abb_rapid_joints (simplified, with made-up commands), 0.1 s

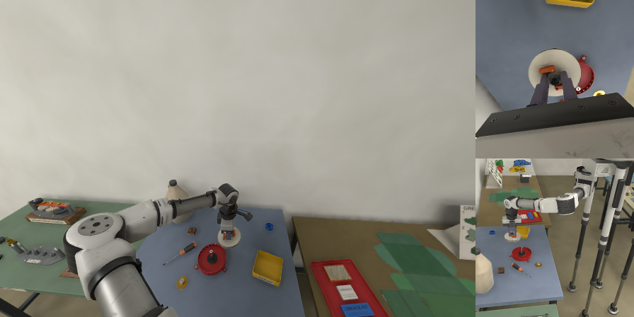R joints -57 96 104 110 -91 -75 42, 704 32 121, -1 0 -100, -100 6 1, 25. Torso joints 668. Base. Camera 261 -1 748, 87 -1 -49, -1 -100 0
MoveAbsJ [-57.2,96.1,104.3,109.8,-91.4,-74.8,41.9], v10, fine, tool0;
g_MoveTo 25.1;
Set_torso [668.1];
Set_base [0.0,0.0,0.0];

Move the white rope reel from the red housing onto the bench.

MoveAbsJ [-50.7,94.0,105.5,105.4,-90.0,-74.1,39.6], v300, fine, tool0;
g_MoveTo 0.0;
Set_torso [672.4];
Set_base [-0.1,0.1,0.0];
